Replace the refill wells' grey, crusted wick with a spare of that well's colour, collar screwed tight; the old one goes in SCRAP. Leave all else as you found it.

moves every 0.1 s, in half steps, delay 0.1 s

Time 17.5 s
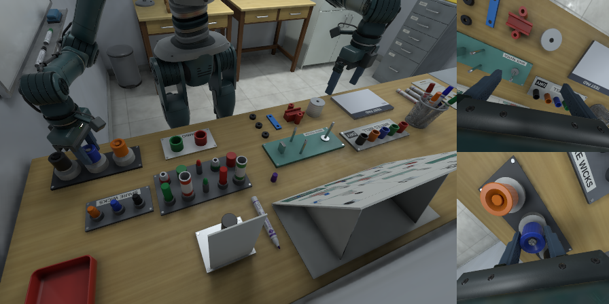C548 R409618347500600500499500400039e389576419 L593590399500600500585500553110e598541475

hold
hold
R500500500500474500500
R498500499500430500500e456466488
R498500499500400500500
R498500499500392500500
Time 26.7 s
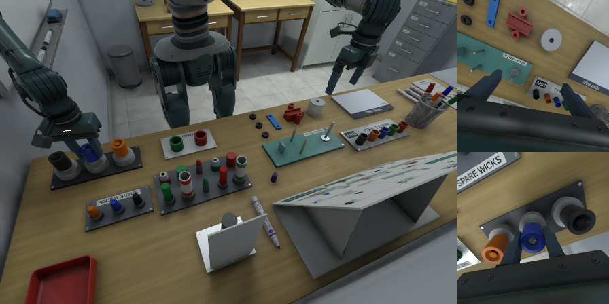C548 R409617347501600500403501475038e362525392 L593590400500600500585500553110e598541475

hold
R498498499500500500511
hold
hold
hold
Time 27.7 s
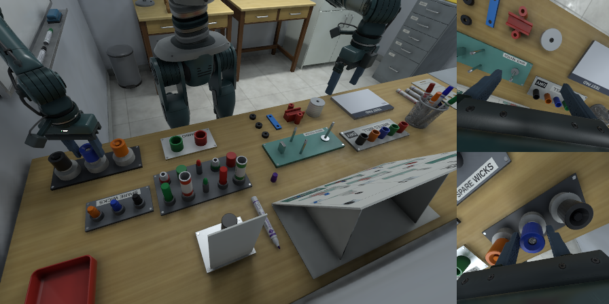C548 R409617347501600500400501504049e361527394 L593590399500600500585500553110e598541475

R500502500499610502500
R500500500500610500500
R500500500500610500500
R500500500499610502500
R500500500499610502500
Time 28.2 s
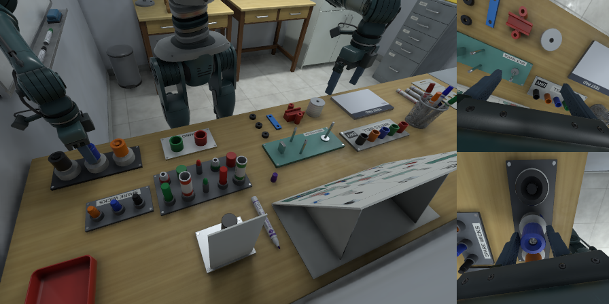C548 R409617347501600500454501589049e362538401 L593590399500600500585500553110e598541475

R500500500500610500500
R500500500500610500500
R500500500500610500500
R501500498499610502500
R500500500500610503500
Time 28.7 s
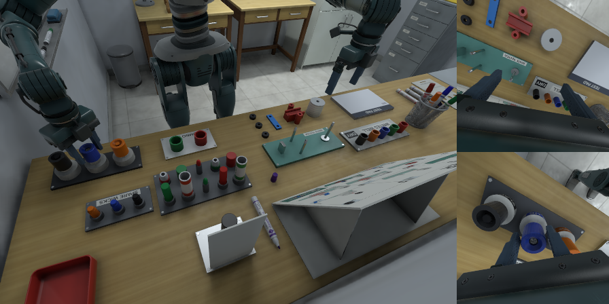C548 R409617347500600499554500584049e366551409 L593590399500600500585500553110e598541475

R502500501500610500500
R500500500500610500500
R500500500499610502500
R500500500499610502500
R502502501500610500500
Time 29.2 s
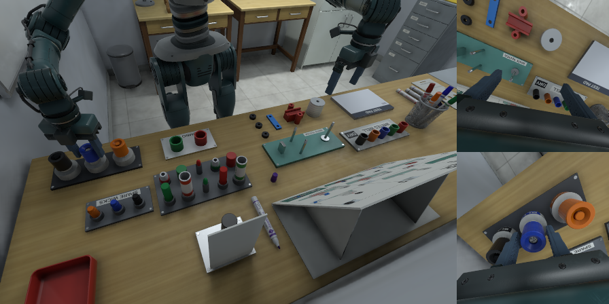C548 R409617347500600500600500496049e376564415 L593590399500600500585500553110e598541475

R500500500500610500500
R500500500500608503500
R500500500500608503500
R500500500499610502500
R500500500499602502500
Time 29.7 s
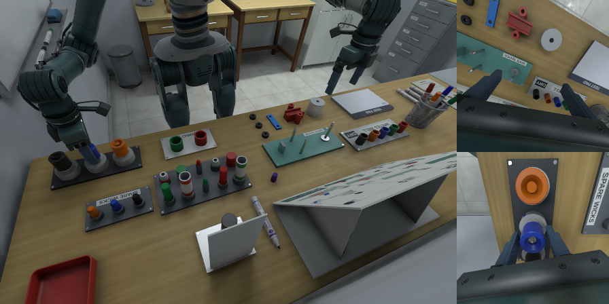C548 R409617347500600500547501412049e391577418 L593590399500600500585500553110e598541475

R501500498500562500500
R500502500500522500500
hold
R500500500500500500460
R500498500500498500460
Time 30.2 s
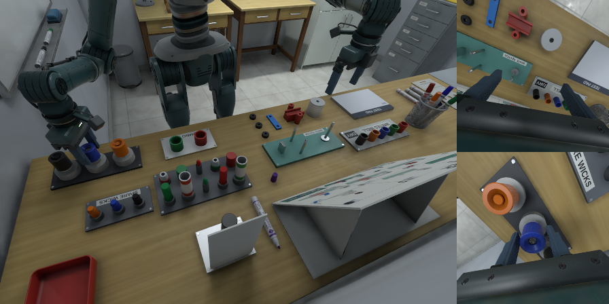C548 R409617347500600500499500400049e401582419 L593590399500600500585500553110e598541475

R500500500500498500460
R500500500500500500461
R500500500500492500500
R500500500500454500500
R498500499500412500500
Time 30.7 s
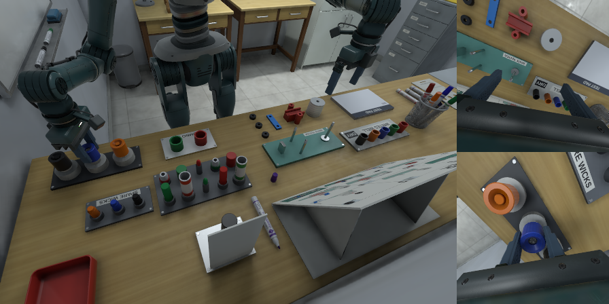C548 R409617347500600500502500400038e400582419 L593590399500600500585500553110e598541475

R498500499500392500500
R498500499500390500500
R498500499501390498500
R498500499501390498500
R498500499501390498500
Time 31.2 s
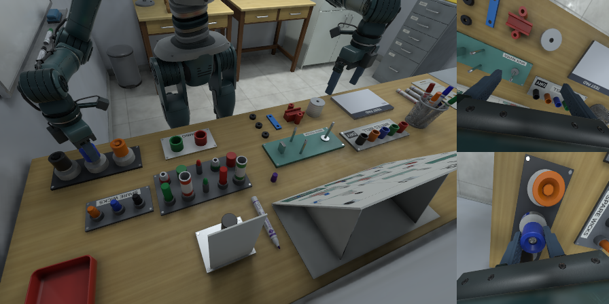C548 R409617347500600500582500443038e384572417 L593590400500600500585500553110e598541475

R498500499501390498500
R498500499500390500500
R500500497500390500500
R500500497501388498500
R498498499501388498500
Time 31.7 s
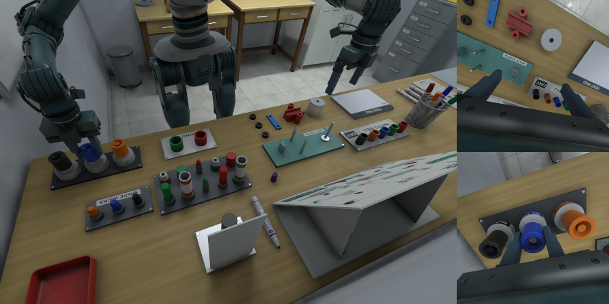C548 R409616347500600499591501542038e371559412 L593590400500600500585500553110e598541475

R498498499501390498500
R498498499503390500500
R498496499503390500500
R498496499503390500500
R498496499503390500500
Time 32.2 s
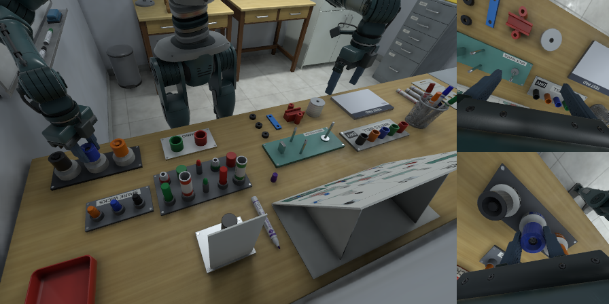C548 R409616347500600499509501600038e364544405 L593590400500600500585500553110e598541475

R498494499503390500500
R498494499503390500500
R498494499502390501500
R498492499500390500500
R498492499500388500500
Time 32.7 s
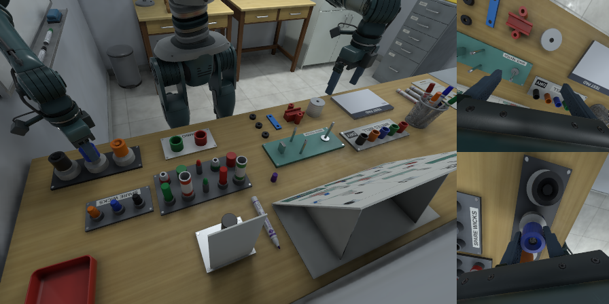C548 R409616347501600500419501558038e361532398 L593590399500600500585500553110e598541475

R498492499502388501500
R498492499502398501500e501496496
R498494499500436500500
hold
R500500500500496500500
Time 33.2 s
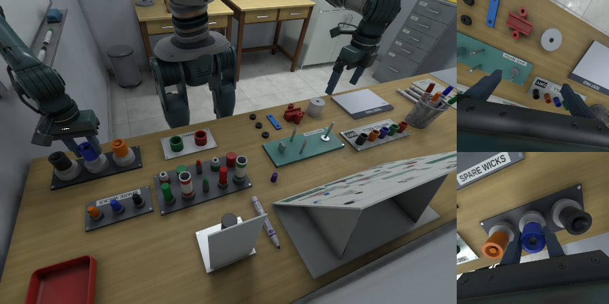C548 R409615347500600500404500472038e361528395 L593590399500600500585500553110e598541475

hold
R500496500500504500500
R500482500500522500500
R500466500500542500500
R501460498500568500500
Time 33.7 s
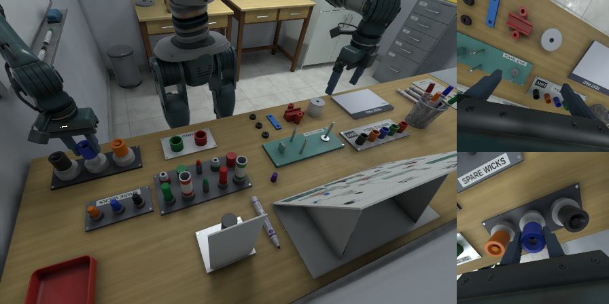C548 R409612347500600500402500481038e361529396 L593590399500600500585500553110e598541475

R503464492500590500500
R509476479500598500500
R513488467502600501500
R516498457500600503500
R520504452499600502500
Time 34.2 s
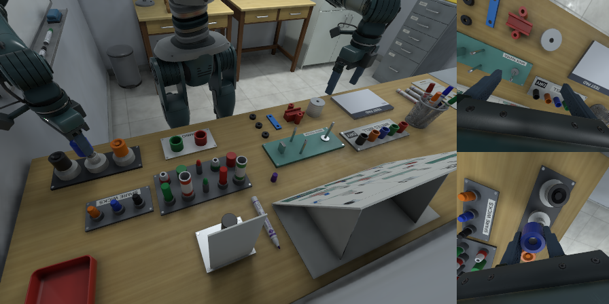C548 R411606341500600500422500562038e362533397 L593590399500600500585500553110e598541475

R520506452497600500500
R517508455498600499500
R517516462500602500500
R515524468499600502500
R510534477499600502500
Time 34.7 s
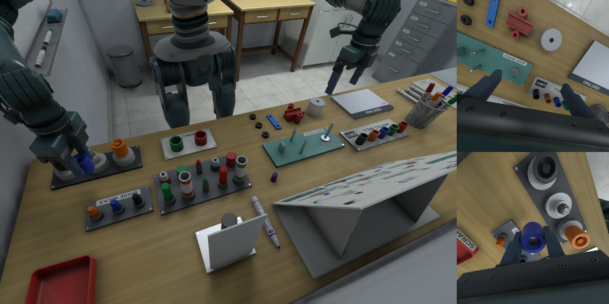C548 R416609330500600500506500600038e369539388 L593590399500600500585500553110e598541475

R505544487500600500500
R502550494499600502500
R501554498499596502500
R502548501497580500500
R500538500497560500500
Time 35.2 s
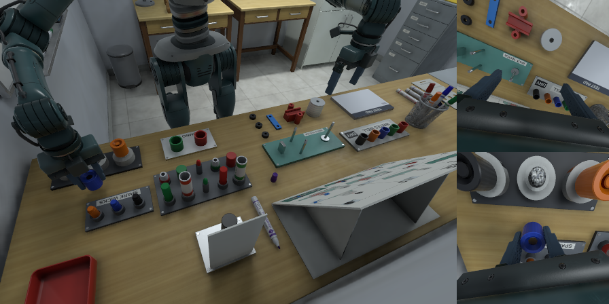C548 R417622327500600500583500556038e377555390 L593590399500600500585500553110e598541475

R499532502500534500500
R500526500
R500516500
hold
hold
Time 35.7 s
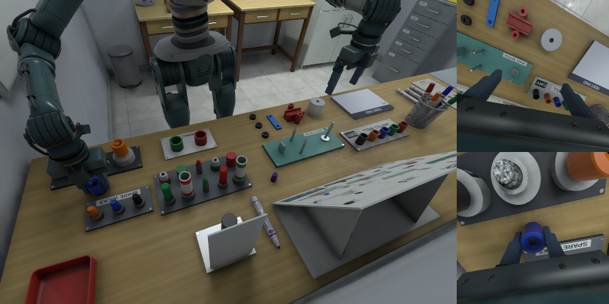C548 R417628327500600499593500537038e381560392 L593590400500600500585500553110e598541475

R499502502500500500511
hold
hold
hold
R501484498
R501454498
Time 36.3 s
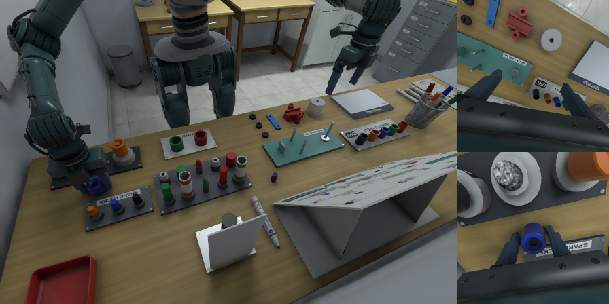C548 R417628327500600499593500537049e381560392 L593590399500600500585500553110e598541475

R495434513500500500497
R484432536e460470525
R474450559502500501493e454474545
R469480575
R470504571500500500493
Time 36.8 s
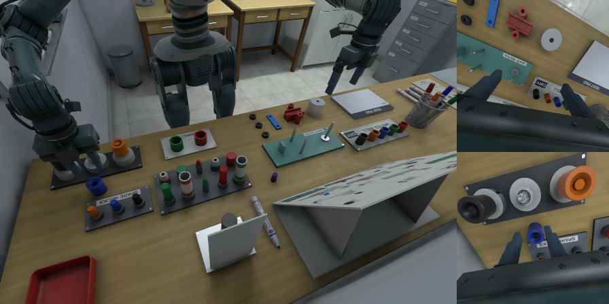C548 R414614334500600499593500537040e372554397 L593590399500600500585500553110e598541475

R477516556
R486516534
hold
hold
R500500500
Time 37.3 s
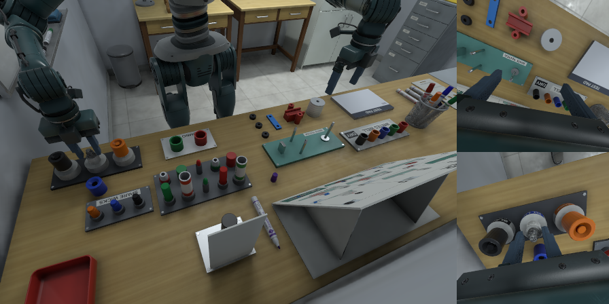C548 R409616347500600499593500537033e367552409 L593590399500600500585500553110e598541475

hold
R500500500500500500495
hold
R500502500500500500495
R500500500500500500495
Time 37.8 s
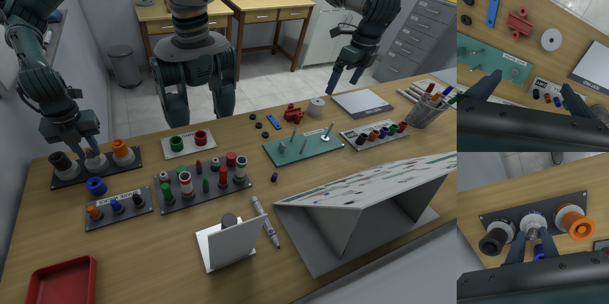C548 R409616347500600499593501537025e367552409 L593590399500600500585500553110e598541475

R500500500500500500495
R500500500500500500495
R500500500500500500495
R500500500500500500495
hold
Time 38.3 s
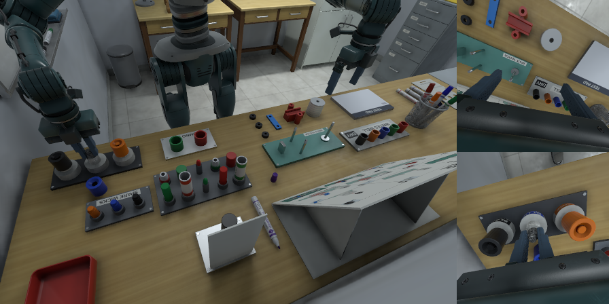C548 R409616347500600499593500537017e367552409 L593590399500600500585500553110e598541475

R500500500500500500495
R500486500
R500458500500500500504
R505444484
R510450455497500498500
R516466428494500498500
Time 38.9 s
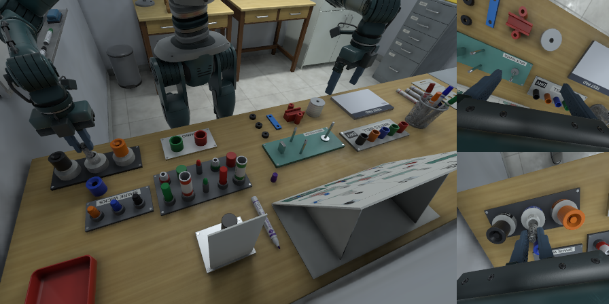C548 R409609345500600499593501537017e366550408 L593590400500600500585500553110e598541475

R521486412492500497500
R524496402488500496500
R523500399488500496500
R522502400487500495500
R523504399485500493500
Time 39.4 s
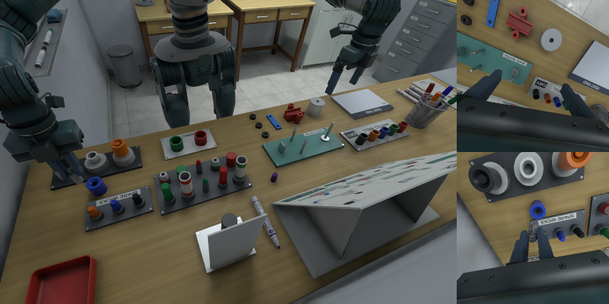C548 R415604319503599491593500537017e373549390 L593590399500600500585500553110e598541475

R523508399482502494500
R526510399481502492500
R526512399479502491500
R526514399476502491500
R526516399476504491500
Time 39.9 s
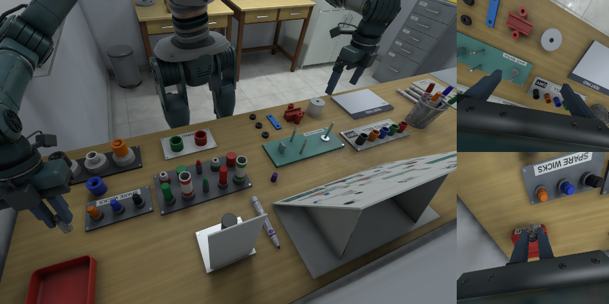C548 R420606294509597476594500535017e387554377 L593590399500600500585500553110e598541475

R525516400475504490500
R522514413478502493500
R516510434482502496500
R512506459487502497500
hold
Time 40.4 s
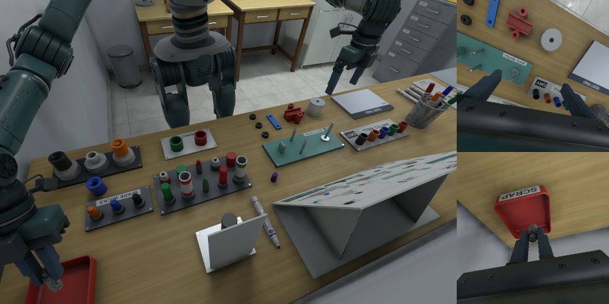C548 R426609268515589456595500532017e403555367 L593590399500600500585500553110e598541475

hold
R500502500
hold
hold
R501526496
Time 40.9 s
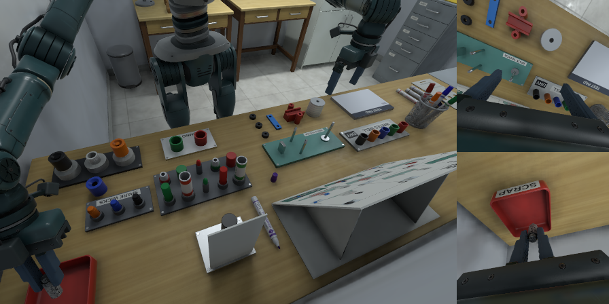C548 R426609267515588455595500532017e405555366 L593590399500600500585500553110e598541475

R502552491
R502562494
R500552500500500500512
R500530503
R500508500
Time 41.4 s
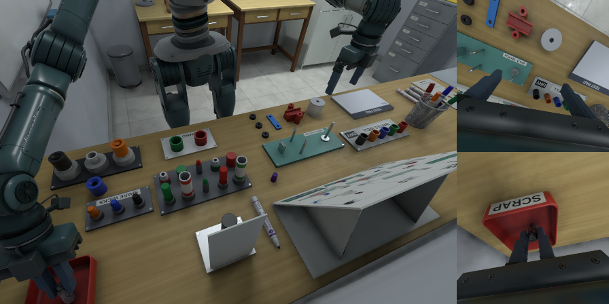C548 R426621266515588455595500532018e412556364 L593590399500600500585500553110e598541475

hold
R500500500
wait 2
R503478512
R508454529503500500500
R510448551509500502500
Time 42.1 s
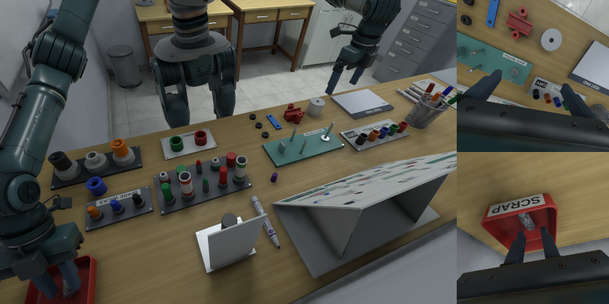C548 R427620267515588455595500532029e410557365 L593590399500600500585500553110e598541475

R516454571518500506500
R517472579525500510500
R515488581530500511500
R515496581531500509500
R517498582533500510503
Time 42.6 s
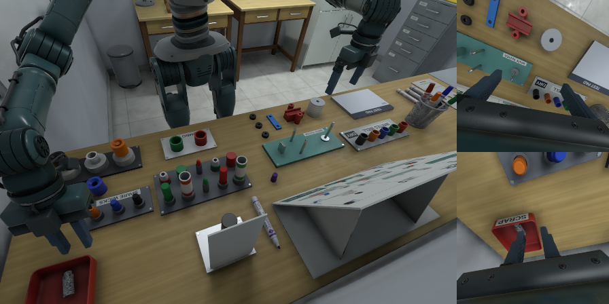C548 R431611286510595471595500532029e399558372 L593590399500600500585500553110e598541475

R519504586533498510500
R521508587530496511505
R516512574522494507500
R512514555515492504500
R507510531509494502500
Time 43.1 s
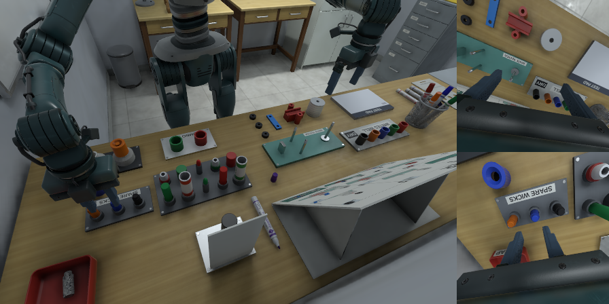C548 R436612308501600496594500535037e397560375 L593590399500600500585500553110e598541475

hold
hold
hold
R498516499500500500495
R495534496
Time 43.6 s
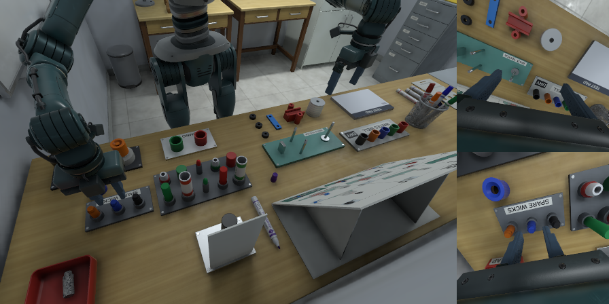C548 R437613312500600500593500537037e396560376 L593590399500600500585500553110e598541475

R496540499500500500495
R498534499
R500520500
R500506500
hold
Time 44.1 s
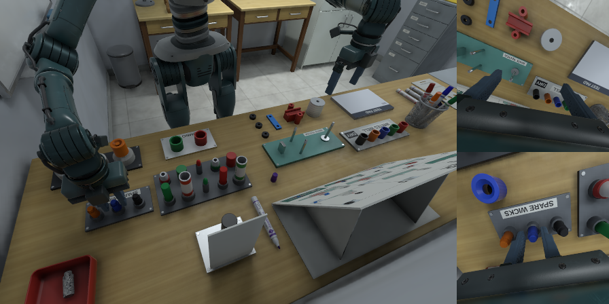C548 R436621311500600500593500537029e398562376 L593590399500600500585500553110e598541475

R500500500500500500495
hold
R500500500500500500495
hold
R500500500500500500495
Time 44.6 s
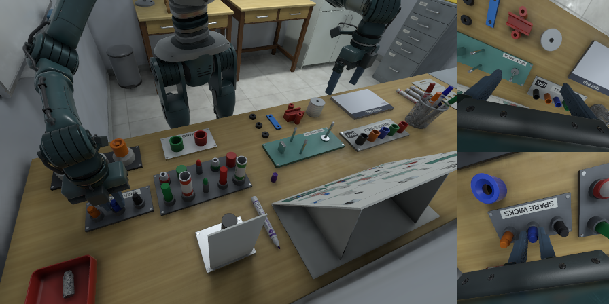C548 R436622311500600500593500537020e398562376 L593590399500600500585500553110e598541475

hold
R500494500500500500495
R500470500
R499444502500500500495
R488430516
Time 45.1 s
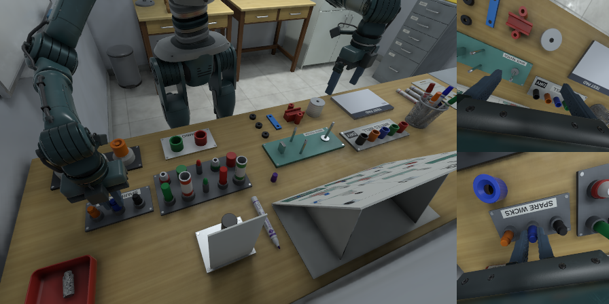C548 R436619311500600500593500537017e397562376 L593590399500600500585500553110e598541475

R473434535
R454458558
R442482574502502501500
R437494580
R439500582
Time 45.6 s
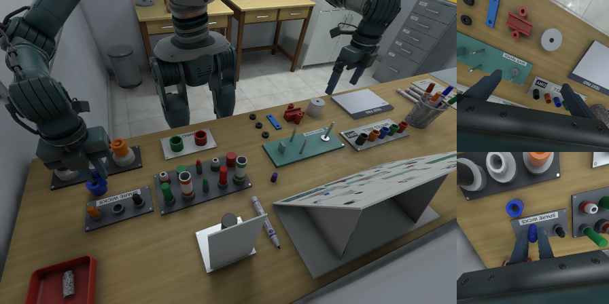C548 R427605323500600499593500537017e382556384 L593590399500600500585500553110e598541475

R439502582
R440502577
R451510563
R464518546
R480514522
